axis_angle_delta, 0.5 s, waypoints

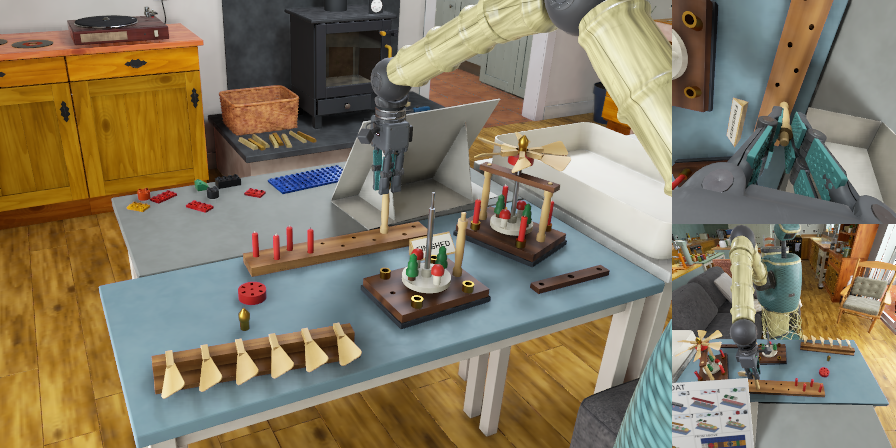R 844 -543 142, 0 0 -100, 89 -46 0, 14. Base. Camera 126 570 705, 55 -71 -45, -79 -62 1

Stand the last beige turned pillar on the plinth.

position: 0.0 0.0 2.4; rotation: -0.71 -0.70 0.02 0.1; gripper: 0.0
base: 0.0 0.0 0.0
